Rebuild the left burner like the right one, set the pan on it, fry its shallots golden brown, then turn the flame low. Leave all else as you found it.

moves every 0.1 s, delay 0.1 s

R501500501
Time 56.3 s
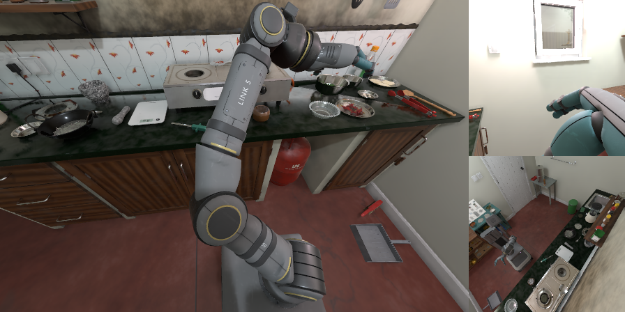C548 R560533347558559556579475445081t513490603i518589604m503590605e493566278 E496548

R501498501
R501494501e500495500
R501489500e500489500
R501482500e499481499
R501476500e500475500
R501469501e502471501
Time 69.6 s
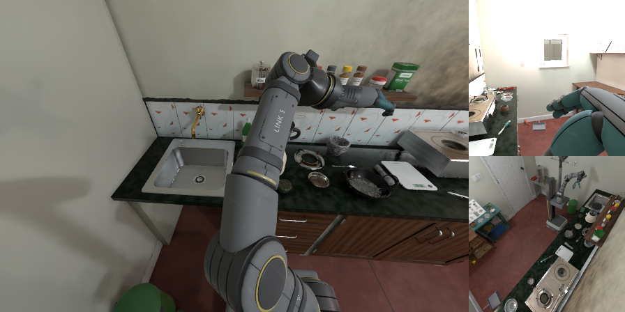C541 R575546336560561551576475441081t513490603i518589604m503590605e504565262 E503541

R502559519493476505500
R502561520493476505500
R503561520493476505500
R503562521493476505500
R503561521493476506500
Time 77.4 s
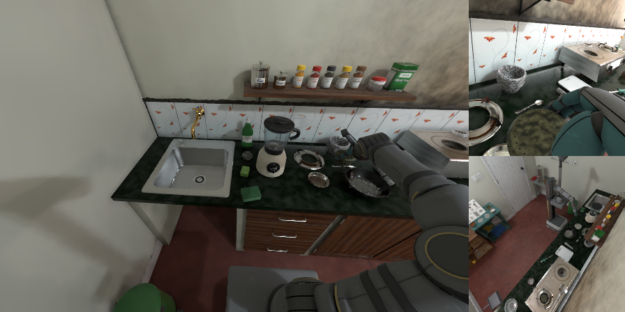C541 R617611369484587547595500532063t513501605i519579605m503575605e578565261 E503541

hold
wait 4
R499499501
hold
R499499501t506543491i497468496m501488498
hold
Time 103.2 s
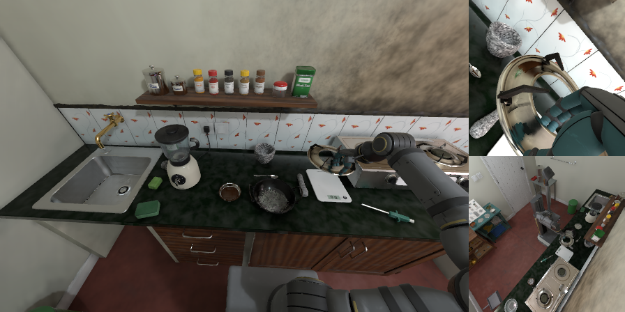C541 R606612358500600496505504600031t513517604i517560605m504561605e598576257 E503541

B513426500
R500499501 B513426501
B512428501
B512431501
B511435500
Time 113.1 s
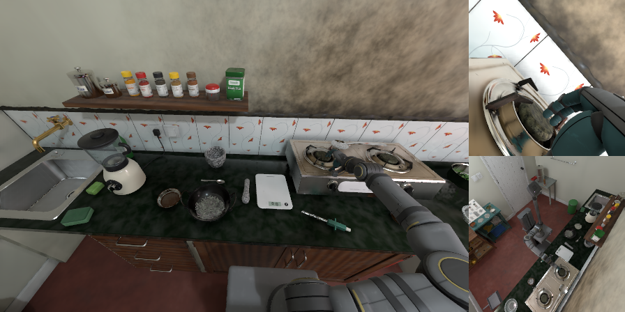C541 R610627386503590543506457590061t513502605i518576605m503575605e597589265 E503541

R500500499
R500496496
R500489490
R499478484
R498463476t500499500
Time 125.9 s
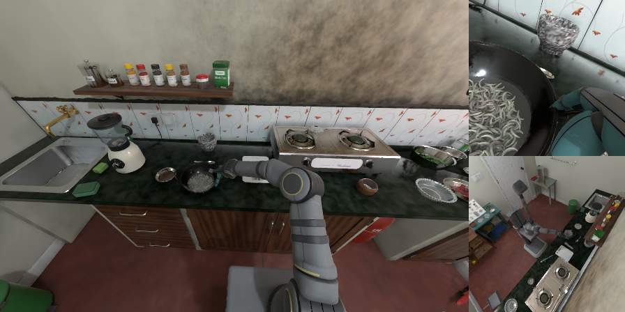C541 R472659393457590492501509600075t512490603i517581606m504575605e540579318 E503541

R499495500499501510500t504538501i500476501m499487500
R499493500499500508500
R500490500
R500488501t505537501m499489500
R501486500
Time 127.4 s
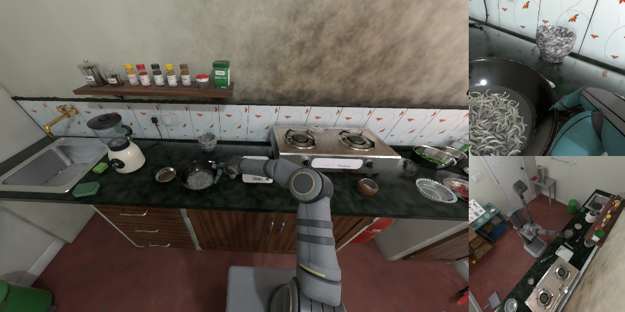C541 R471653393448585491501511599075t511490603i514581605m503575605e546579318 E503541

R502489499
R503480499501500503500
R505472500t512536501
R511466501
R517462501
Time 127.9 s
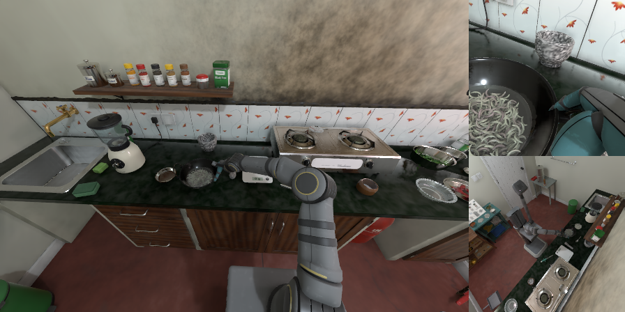C541 R472647393447585492501510599075t511490603i514581605m503574605e547577317 E503541

R523460502500500503500
R527460502
R529460502
R529460503
R529460503
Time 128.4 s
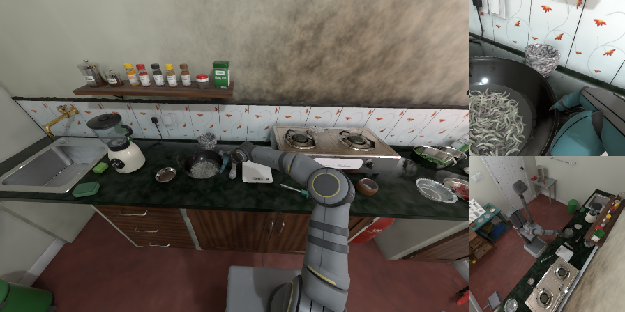C541 R481633394447584492501510599075t512490603i514581605m503574605e555574312 E503541

R529461503500501503500e518497490
R529463503e516497490
R529466503500503503500t511535500i502477501m499490500e515497491
R528469502500504503500e513495490
R528471502500505503500e512495491
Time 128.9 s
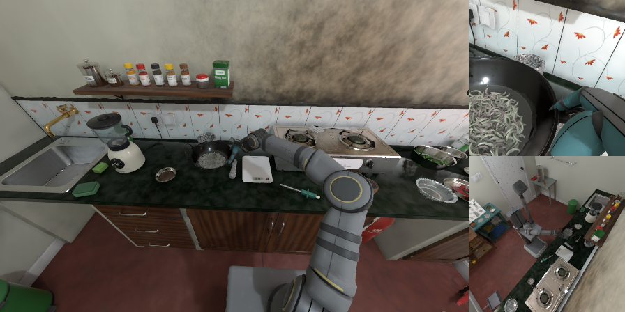C541 R492619396447584493503510599074t512491603i514581605m502575606e561571308 E503541

R528474502500506503500e510494490
R528477502500507502500e508493489
R528480502500508502500t509534501m500488500e507493489
R528483502500509502500e506493489
R528486502500511503500t508533501i503476502e505492488
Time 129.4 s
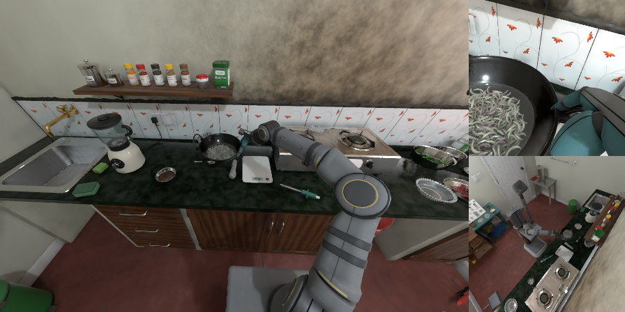C541 R503610397446584497512511599075t513491603i513581605m502575606e564568303 E503541

R527489502500512503500e504491488
R527492501500513503500e502490487
R527493501500513503500e501490488
R527494501501514503500e500490488
R526494501501514502500e499490488
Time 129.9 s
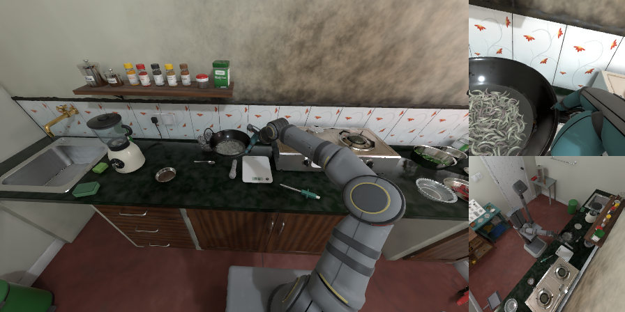C541 R513607398446584506528512595075t512491603i513582605m502575606e565564298 E503541

R526495502501514502500e498491489
R526495501500514502500t508533501m501488499e497491490
R526495501500514503500e497492491
R526494501501515503500e496491491
R526494502501515503500e496492492
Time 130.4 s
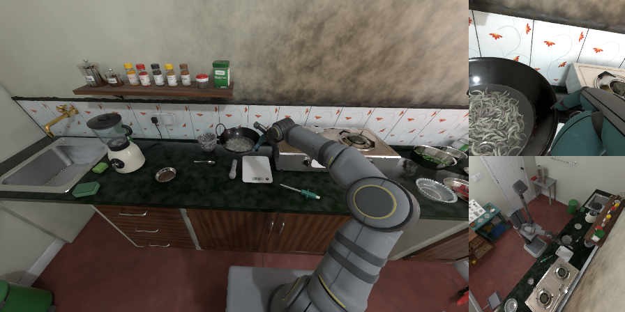C541 R523607399448584515546512588075t512491603i514582605m502575606e563560294 E503541

R526494502501515502500e495493493
R527495502501514502500e495494494
R527495501501514502500e495494494
R526495501501514502500e495495495
R526494501501514502500e495495496
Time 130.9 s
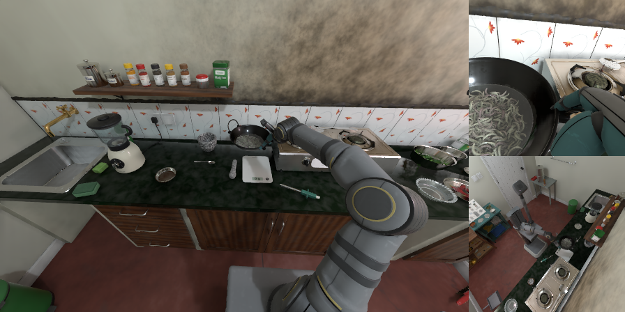C541 R533606400452584525562513577075t511491603i514582605m503575606e561557291 E503541

R525495502501514502500e496496497
R526494502502514502500e496497498
R526494502502515502500e496497498
R526494501502515502500e496498499
R526494501502515501500e496498500
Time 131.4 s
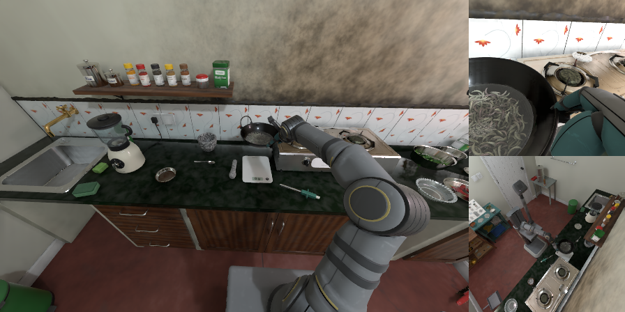C541 R543605402457584534576513563075t511491603i514582605m503575606e559556290 E503541

R525495501502514501500e497499501
R525495502502514501500e497499502
R525495502502514502500e498500503
R525494502502514502500e498500504
R526494502502514502500e499501504
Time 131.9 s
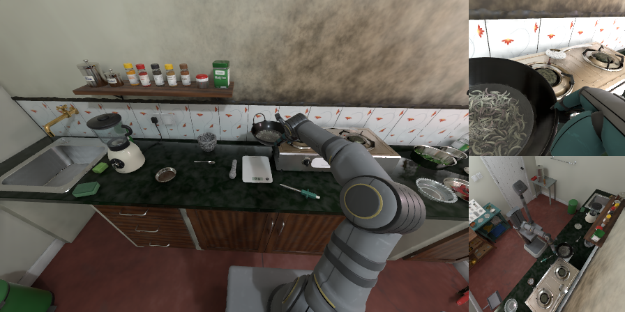C541 R553604403465584541587514547075t511491603i514582605m503575606e558556291 E503541

R526494502502514501500e499502505
R525494502502515501500e499502506
R525495502502515501500e500503506
R525494502502515501500e500503507
R525494502502514501500e500504507
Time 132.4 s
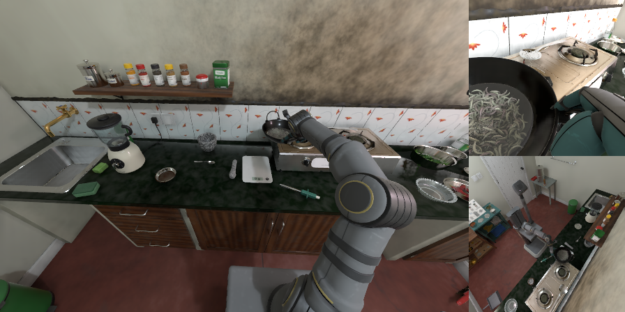C541 R563603404473584547595515528075t511491603i514582605m503575606e557557293 E503541

R525494502502514501500e500505508
R525495502502514500500e500506508
R525495502502514500500e501506509
R524494502502514500500e501506509
R523494501502513500500t508533501i503475502e501506509
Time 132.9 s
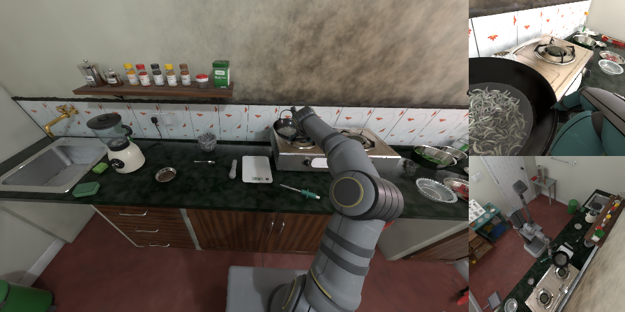C541 R574602405483585550598515509075t512491603i514582605m503575606e558560298 E503541

R519494501503511500500e500505507
R514495500503508500500e500503504
R508496500e501501502
hold
hold
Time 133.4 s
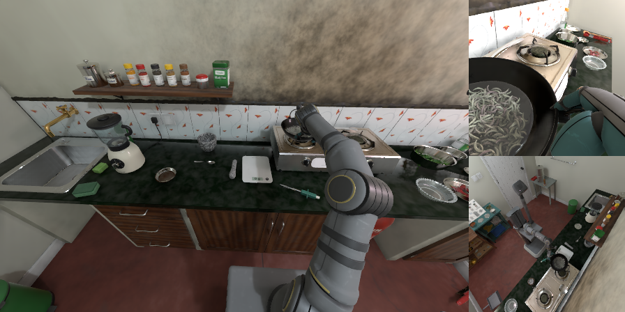C541 R580601406489585552599515497075t511491603i514582605m503575606e558563301 E503541

hold
R501496499504500499500
hold
R501496499504500498500 B502498500
B512493501
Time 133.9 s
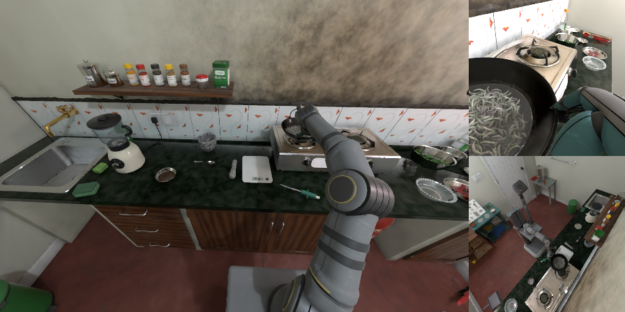C541 R580601406490584553599514497075t511491603i514582605m503575606e558563301 E503541

B526484501
B538477502
R503500504 B542473502
B539476502
B529482501
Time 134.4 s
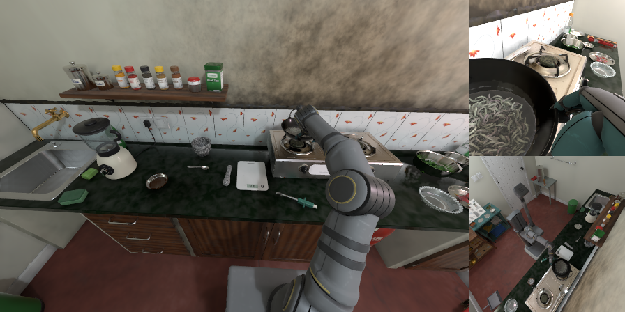C540 R588602406491584553599513496075t510491603i515582605m503575606e563563298 E503541

B515491500
hold
hold
hold
R501498501503500500500
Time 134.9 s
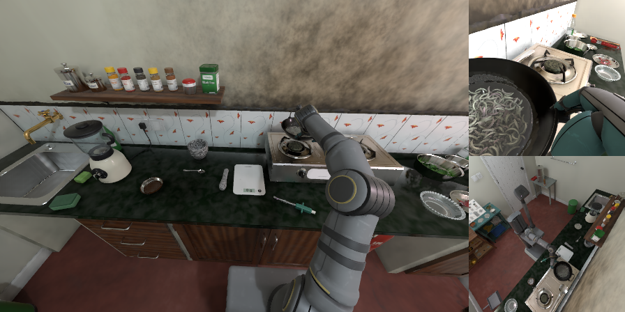C541 R586605402490584554599513497075t511491603i515582605m503575606e564567297 E503541

R501497500
Rt510533501m499488500
hold
hold
R500497499
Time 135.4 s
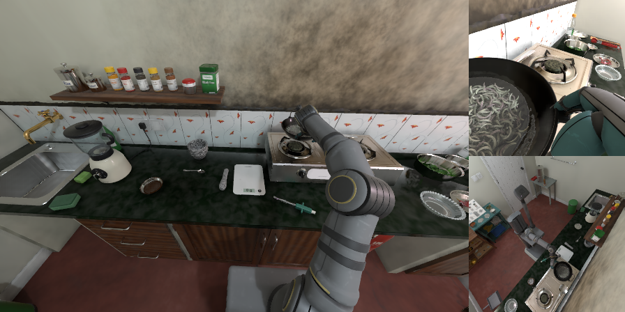C541 R586605402490584554599513497076t511491603i514583605m502575606e564567297 E503541

hold
hold
hold
hold
hold
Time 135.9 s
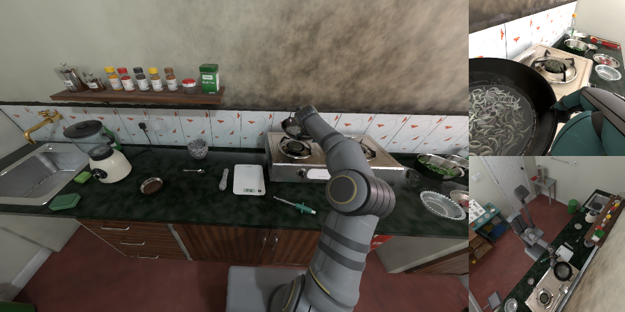C541 R586605402490584554599513497076t511491603i514583605m502576606e564566297 E503541

hold
hold
hold
hold
hold
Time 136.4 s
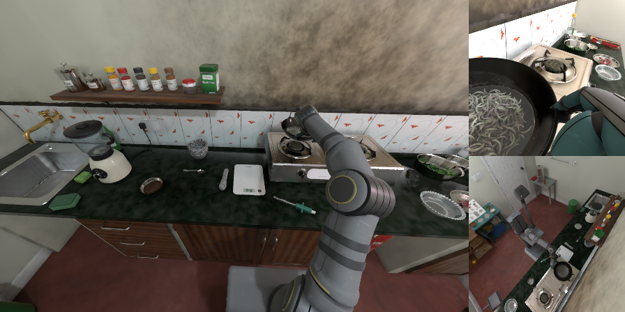C541 R586605402490584554599513497076t511491603i514583605m502576606e564566297 E503541

hold
hold
hold
R500499499
R500502498
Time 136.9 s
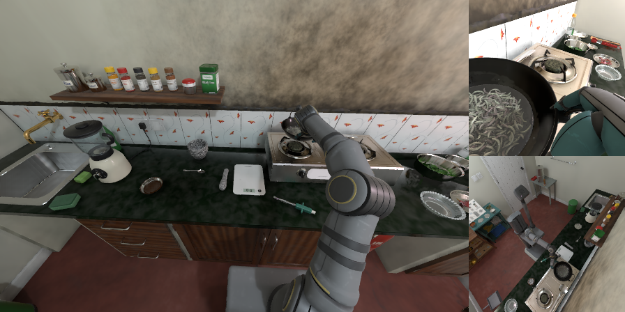C541 R586605402490584554599513497076t511491603i514583605m502576606e564566297 E503541

R500507498
R500511498
R500513498
R500514498
R500512499
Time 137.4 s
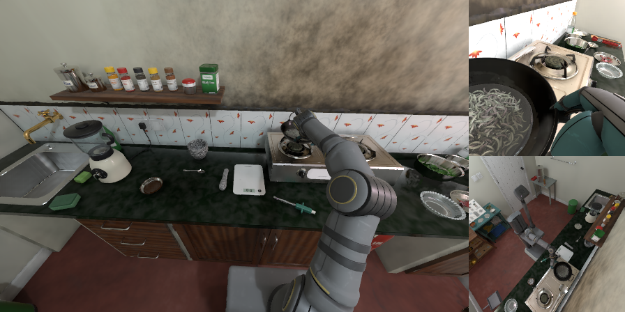C541 R586610402490584554599513497076t511491603i514583605m502575606e564566296 E503541

R500510499
R500508500
R500506499
R500503499
R500501499
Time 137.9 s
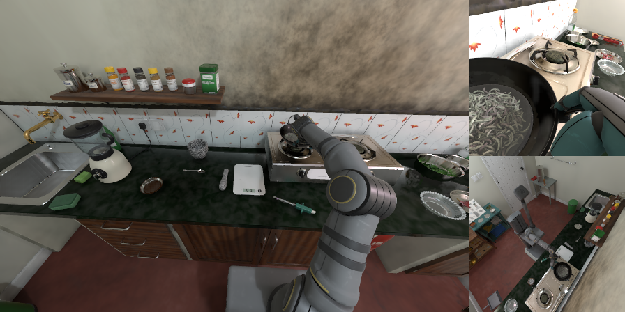C541 R586615402490584554599513497076t511491603i514583605m502575606e564567297 E503541

hold
hold
hold
hold
hold
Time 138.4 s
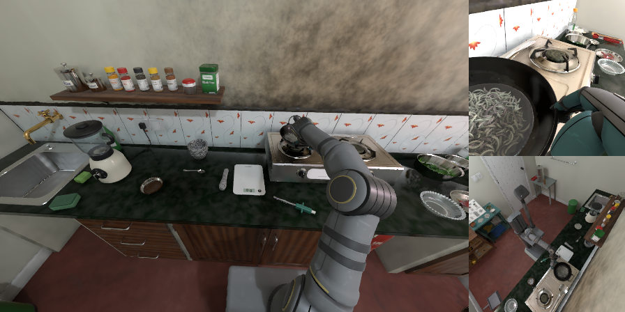C541 R586616402490584554599513497076t512491603i514583605m502575606e564567297 E503541

hold
hold
R500496500
hold
hold
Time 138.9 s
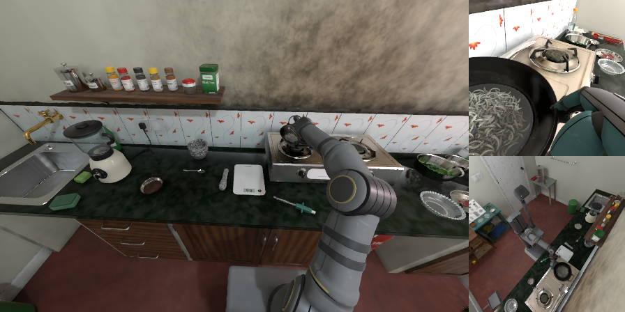C541 R586616402490584554599513497076t512491603i514583605m502575606e564567297 E503541

hold
R500499499500500500500t507525503i502482502m500490500
Rt502508502i501494501m500497500
Rt500499500i500501500m500501500
Rm500501500
